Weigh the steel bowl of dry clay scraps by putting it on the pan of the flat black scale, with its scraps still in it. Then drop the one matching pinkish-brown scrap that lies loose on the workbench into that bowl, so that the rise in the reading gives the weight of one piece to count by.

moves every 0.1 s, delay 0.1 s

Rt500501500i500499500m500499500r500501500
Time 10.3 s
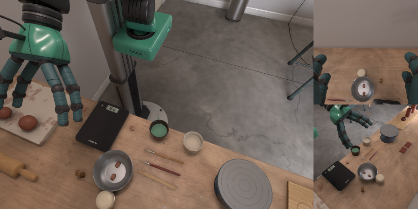C559 R445570293484562423404510528126t518426647i518574647m482574647r482426647e476511410

R504508499t500512500i500488500m500488500r500512500
R510521498501498500500
R517536496502497501500t500511499i500489499m500489499r500511499
R522547494503497502500t500507499i500490499m500490499r500510499
R525553493503496502500t500506500i500489500m500489500r500511500
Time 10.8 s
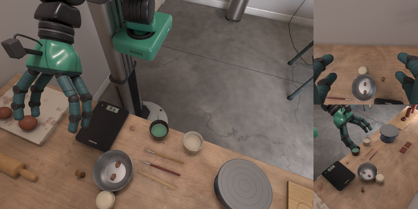C559 R449580292486564424404508525106t518439647i518561647m482561647r482439647e476511408

R527557493503496502500t500505500i500488500m500488500r500512500
R527558493503496503500t500506500i500488500m500488500r500512500
R529559494503496505500t500507500i500488500m500488500r500512500
R529558493503496506500t500508500i500488500m500488500r500512500
R528558493503496506500t500508500i500488500m500488500r500512500
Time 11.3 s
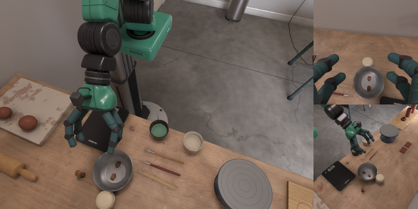C559 R463609288486567427402501519079t518449646i518543647m482543647r482457647e478517393

R527558493503496507500t500509500i500488500m500488500r500512500
R526559494503495508500t500509500i500488500m500488500r500512500
R525558494503496509500t500510500i500488500m500488500r500512500
R522557495502496509500t500512500i500495500m500495500r500505500
R519552496501496508500t500512500i500495500m500495500r500505500
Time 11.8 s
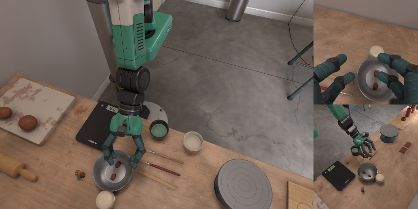C559 R476638285482568429402487512048t518463647i518526647m482526647r482474647e484530372

R516547497501497508500t500512500
R512538497501498507500t500503499i500492498m500492498r500508498
R509531498500498506500t500510497i500481494m500481494r500519494
R506521499500498504500t500504499i500495499m500495499r500505499
Rt500510498i500491497m500491497r500509497
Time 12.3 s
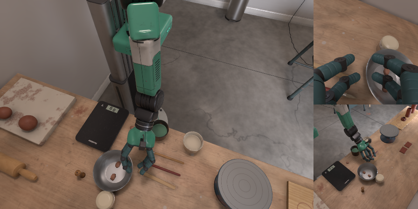C559 R482659284477567429404475507021t518477645i518514644m482514644r482486644e492546357

Rt500498502i500511503m500511503r500489503
R499499500
Ri500510503m500510503r500490503
hold
hold
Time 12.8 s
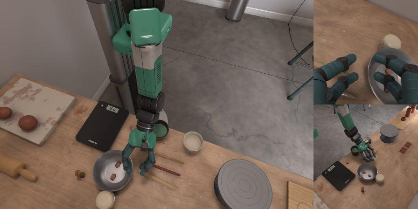C559 R483660283477567429404474507029t518477647i518522646m482522646r482478646e493548356

R497505500
R492512500500501500500
R489520500
R490525500
R493525500
R494522500t500501500i500499500m500499500r500501500
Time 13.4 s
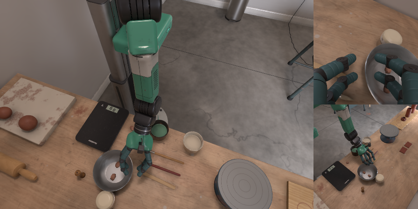C559 R479667283476567429404474508030t518477647i518523646m482523646r482477647e492553352

R495518501t500505500i500495500m500495500r500505500
R496515501
R498510500t500505500i500495500m500495500r500505500
Rt500505500i500495500m500495500r500505500
Rt500505500i500495500m500495500r500505500
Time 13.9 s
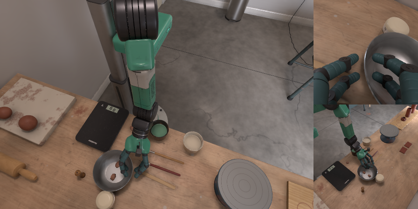C559 R477676284476567429404474508021t518482647i518518647m482518647r482482647e490561348

Rt500505500i500495500m500495500r500505500
Rt500505500i500495500m500495500r500505500
Rt500505500i500495500m500495500r500505500
Rt500505500i500495500m500499500r500505500
Rt500505500i500495500m500501500r500505500
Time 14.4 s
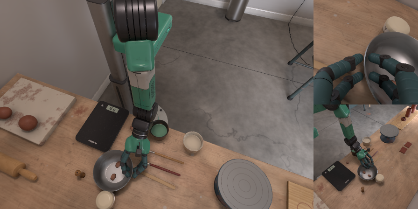C559 R477676284476567429404474508006t518489647i518512647m482512647r482489647e490561348

Rt500505500i500495500r500505500
Rt500501499i500498499m500498499r500501499
Rt500510494i500483491m500483492r500514492
Rt500519489i500471482m500470484r500526484
Rt500525485i500465476m500466479r500532478
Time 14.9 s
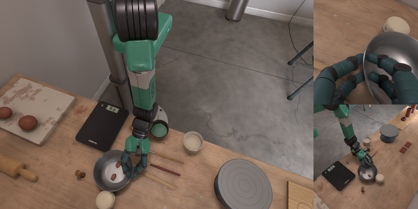C559 R477676284476567429404474508000t518493646i518509647m482510646r482494646e490561348

R500499501t500524485i500467478
R499494502499500502500r500531479
R499488504498500504500r500531480
R499481507498500507500t500523486
R499477509498500508500
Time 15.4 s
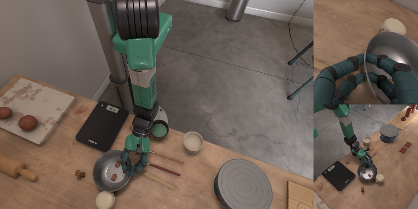C559 R476673285474565429405471508000t519495645i518507646m482508645r482495645e491559349

R498476509498500506500
R498479508499500503500
R498487504
hold
hold
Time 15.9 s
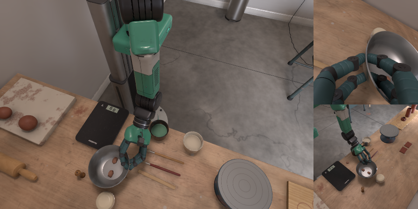C559 R475663288469561427407464509000t519495645i518507646m482508645r482496644e493552353

R499500502r500529482
R495496511500502501500
R489493521500505501500
R482492531500509502500
R477494538500512502500
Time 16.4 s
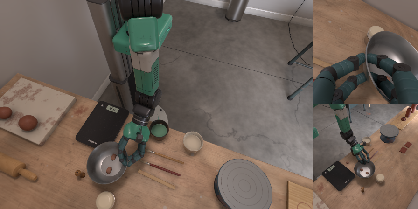C559 R473662292467561428408463511000t519495645i518507646m482509646r482496645e492550354

R476497543501514503500
R475499544501515503500
R475500545501515503500
R475501542501514503500
R478506537501512502500
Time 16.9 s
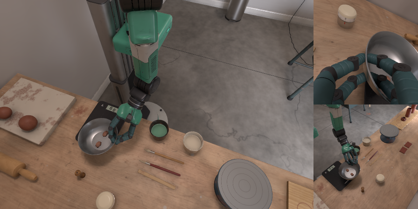C559 R461660313449560438414460531000t519495645i518507646m482509646r482496645e492547356

R483513530501509502500
R489520519
R494522510
R498519504
R500514501t498522487i501466478m501467479r501528483
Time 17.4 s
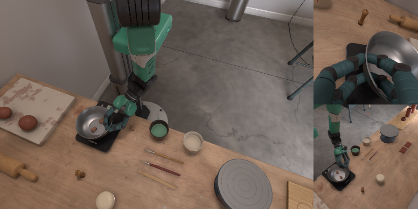C559 R453667326441560446419458541000t519495645i518507646m482509646r482496645e491555351

R501508500
hold
hold
hold
R500500499t500512494i500482491m501482491r500515493
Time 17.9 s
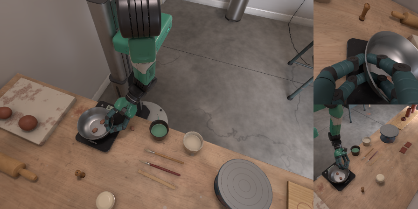C559 R453671327441560446420457541000t519494645i518507646m482509646r482496644e492559349

R500499499t501500500i500499500m500499500r500501500
Rt500498500i500502500m500502500r500498500
R501498499t499496500i500504500m500504500r500496500
R504492498t499489499i500510499m500510499r500488500
R507484497500500499500t499487500i500513500m500513500r500484501
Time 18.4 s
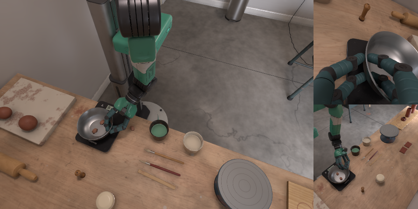C559 R453670327441560446420457541002t519492646i518510646m482512646r482494645e492558349

R510477497499502498500i500510500m500508500r500487501
R512473496497504496500t500495501i500505501r500493501
R513476497494506494500r500498501
R512479499492509491500
R512483503492510490500
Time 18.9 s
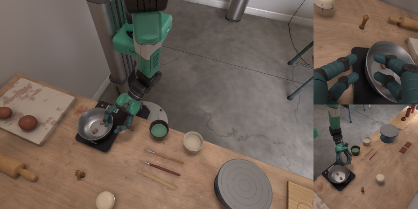C559 R458660325441561446420463547026t518479646i518521647m482522646r482479646e495546357

R512485504493510490500
R509491504496506494500
hold
hold
R500500499500500500500
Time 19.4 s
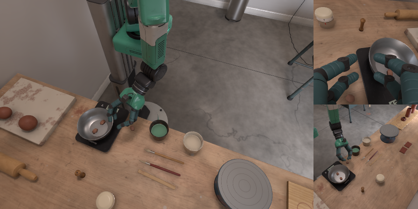C559 R463654326442563448422478559026t518479646i518521647m482522646r482479647e498539364

hold
Rt500498501i500503501m500502501r500497501
Rt500485504i500515504m500514504r500485504
Rt500469505i500534504m500533505r500466504
Rt500455500i500545500m500541501r500456500
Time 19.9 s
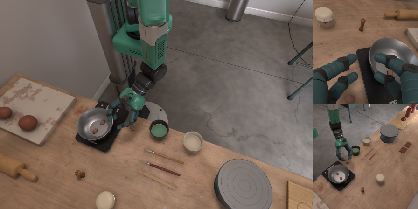C559 R463654326442563448423478559033t518475648i518525648m482525647r482476648e498539364

Rt500462496i500540496m500540496r500460496
Rm500525495
Rt500490497
hold
hold
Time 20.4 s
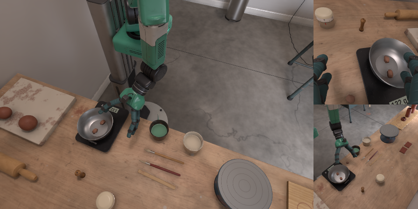C559 R463654326442563448422478559126t518427647i518573647m482572647r482427647e498539364

hold
hold
R505501502504491494500t500513500i500488500m500488500r500512500
R511503503508483489500
R511504504511478487500t500512500i500489500m500489500r500511500
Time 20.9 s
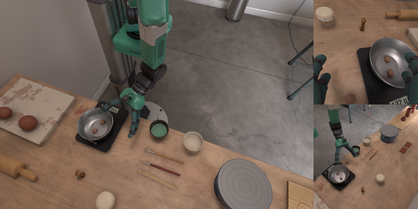C559 R464654326446565447420479556126t518428647i518572647m482571647r482428647e497538365

R510506503512477488500t500507499i500490499m500490499r500510499
R509507501513476489500t500506500i500489500m500489500r500511500
R507507501513475491500t500505500i500489500m500489500r500511500
R506507501512474493500t500506500i500489500m500488500r500512500
R506509501511473494500t500507500i500489497m500489496r500512496
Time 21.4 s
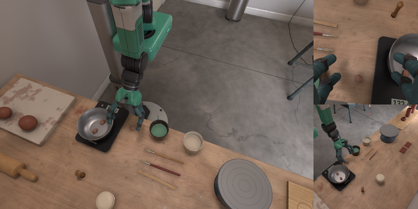C559 R470658327482583448402489517093t518444647i518553647m482552647r482447647e482531371

R505510501510473496500t500508500i500489493m500489492r500512492
R504511501508473497500t500508500i500488487m500487485r500513485
R504512500505472498500t500509496i500488486m500488487r500511487
R505513500503471498500t500509493i500489490m500489491r500510491
R505515500500471497500t500509490i500489495m500491497r500509497
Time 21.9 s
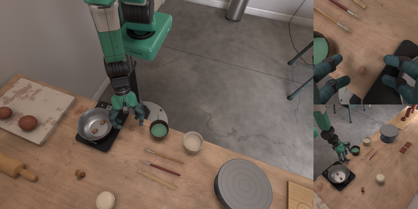C559 R473663328509591460405496470063t518455646i518534635m482533634r482467634e471532370

R505517501499472496500t500512487i500497499m500496499r500505499
R505519502499477496500t500511491i500495500m500496500r500504500
R505519501499483497500t500509494r500502500
R504514501499490498500t500506498
Rt500501501i500499500
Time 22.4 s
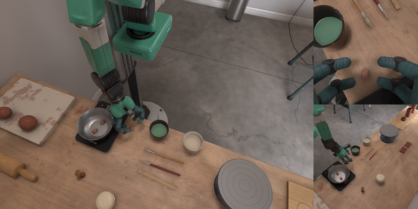C559 R476672329529590467425500434037t518472631i518525631m482524631r482475631e462541364

Rt500499501i500493498m500493498r500507498
Rt500502500i500500499m500499500r500501500
R500500500i500501500m500501500
R500502500r500497501
R500506500
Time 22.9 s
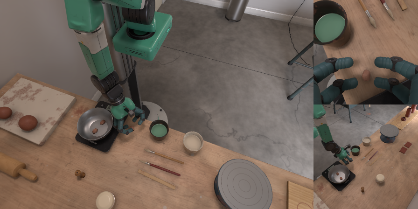C559 R476673329531589468428500431030t518475631i518522630m482521630r482479630e461543363

R501511499
R501515499
R501517499
R501516500
R501514500
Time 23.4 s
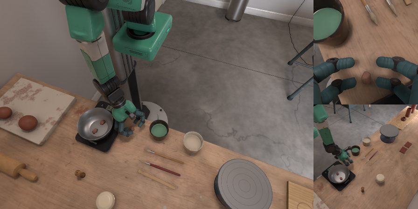C559 R477679329531589468428500431031t518477631i518523630m482524630r482477631e460548359

R501512500
R501509499t500506500i500495500m500495500r500505500
R500505500
R500503500i500495500
Rt500503500i500495500m500496501r500504501
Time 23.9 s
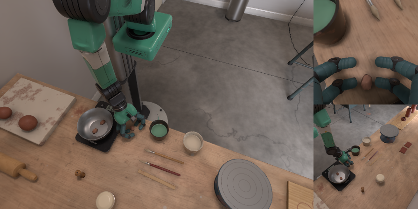C559 R477684328531589468428500431024t518481631i518521631m482521630r482480630e460552356

Ri500495500m500496501r500504501
Rt500502500i500495500m500496501r500504501
R500502500t500503500i500495500m500496501r500504501
Rt500503500i500495500m500496501r500504501
R500502500500500500500t500504500i500495500m500501501r500499501
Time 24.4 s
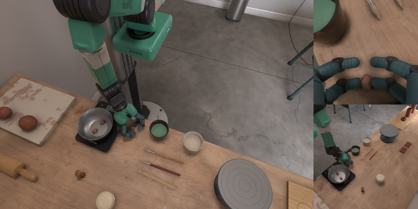C559 R477684328531590468428500431013t518484631i518514631m482516630r482484630e460552356

Rt500504500i500495500
Rt500504500i500495500
Rt500504500i500495500
Rt500504500i500496500m500501501r500499501
Rt500504500
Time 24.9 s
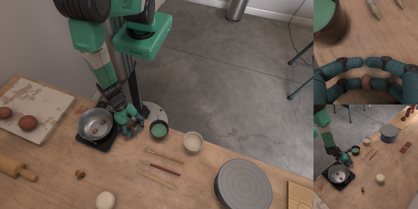C559 R477684328531590468428500431001t518490631i518507631m482516630r482485630e460552356

Rt500504500
Rt500500499i500498499m500500501r500500501
Rt500501498i500496498m500498500r500502500
R500501500
R500496500i500496498
R499488500i500497498
R499478500m500498499r500502499
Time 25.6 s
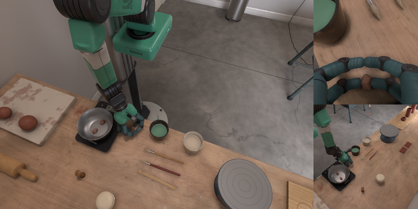C559 R477684328531590468428500431000t518492631i518505631m482515630r482485630e460552356

R499470501
R500467501t500501499
R499468501
R500479501
hold
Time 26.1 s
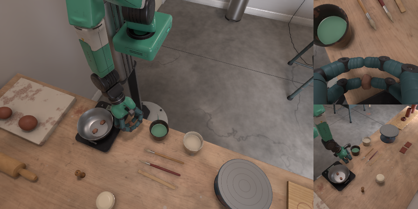C559 R477670329531590468428500431000t518492631i518504630m482515630r482485630e462540365

R500499500
hold
hold
hold
hold
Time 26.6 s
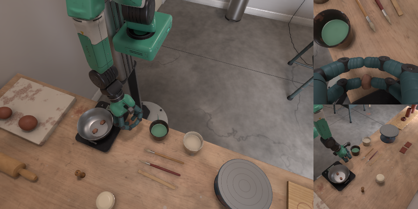C559 R477667329531590468428500431000t518492631i518504630m482515630r482485630e463538367

R492490498498505499500
R482479497497511497500
R472475496494517496500
R466479496493521495500t500501499
R464487495492524495500
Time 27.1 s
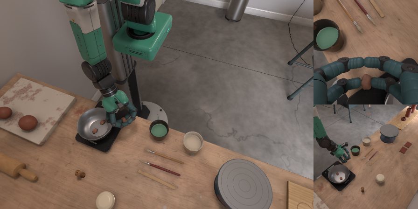C559 R469660327528586458417500444000t518492631i518504630m482515630r482485630e460534372

R463492494491525495500
R462498494490525496500
R461502493490524498500
R462509493491523499500
R463515494492521499500
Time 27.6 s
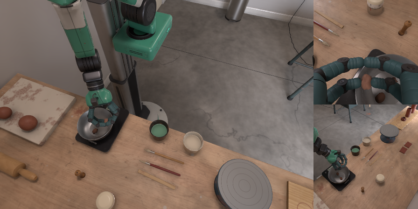C559 R449657324511576436402500483000t518491630i518504630m482515630r482485630e450534376

R470522496494514500500
R478524496496508500500
R487523497
R492518498
R496510500
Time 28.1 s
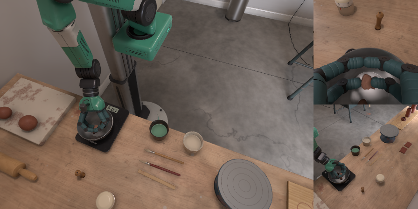C559 R437668322500571430400500500000t518491630i518504630m482515630r482485630e440547369

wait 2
R501500500
Rt500502499
Rt500501499i500499499r500501499
R500499500t500495500i500506500m500502500r500498500
R500498500t500490501i500514501m500505501r500495501
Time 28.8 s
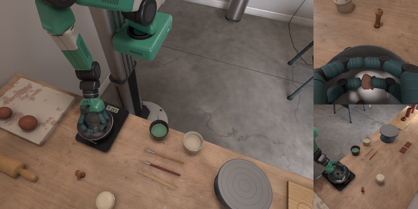C559 R437669322500571430400500500000t518491630i518505630m482515630r482485630e438549368

Rt500488502i500516501m500506501r500494501
Rt500492500i500512500
hold
R500495501m500501500
R500485502i500501500
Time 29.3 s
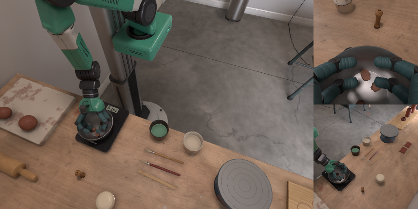C559 R437669322500571430400500500025t518479631i518520630m482521631r482479631e439549369

R500473504t500490501i500510500m500510500r500490500
R500464508t500486506i500522514m500521514r500478514
R500461511t500479514i500525516m500525516r500475516
R500463514t500481514i500519513
R500468515
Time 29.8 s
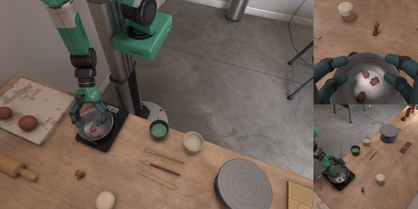C559 R437654325500571430400500500065t518462641i518543644m482543644r482457644e443536378

R500473515
R500481511
R500491505
hold
hold
